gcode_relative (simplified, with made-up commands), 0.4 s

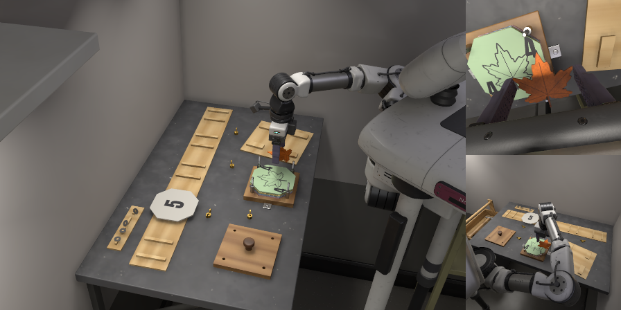R 589 48 99, 0 -1 -100, 54 -84 1, 78. Base. Camera -222 960 987, 60 -53 -60, -66 -75 1

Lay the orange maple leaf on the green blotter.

G91 G1 X-23.0 Y47.9 Z-0.4 A0.1 B-0.3 C2.0 S78.0
